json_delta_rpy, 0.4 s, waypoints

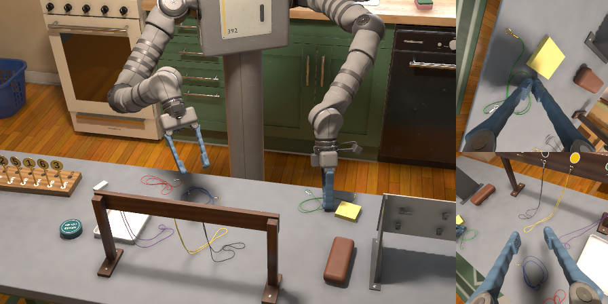R 668 -274 1000, 70 17 -69, 23 -97 0, 50. L 732 100 835, 46 -8 -89, 87 -14 46, 0. Camera 1907 -356 1965, -79 12 -60, 18 98 -5

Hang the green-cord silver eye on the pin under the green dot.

{"right": {"position": {"x": 0.2, "y": -0.1, "z": -0.2}}, "left": {"position": {"x": 44.1, "y": -44.3, "z": -1.7}, "rotation": {"roll": -0.3, "pitch": -1.5, "yaw": -5.5}}}
